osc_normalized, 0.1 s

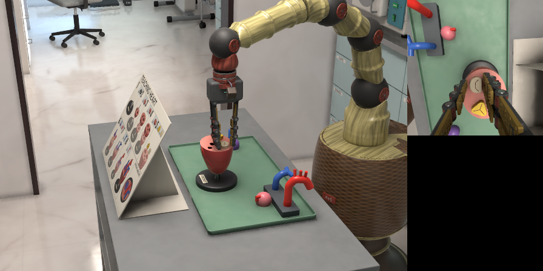R 713 21 155, 1 3 -100, 91 -41 0, 32. Base. Camera 1688 1173 870, -56 -71 -42, -79 62 -1

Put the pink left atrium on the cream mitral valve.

[-0.006, 0.038, 0.022, 0.007, -0.003, 0.111, 0.12, 0.000, 0.000, 0.000]
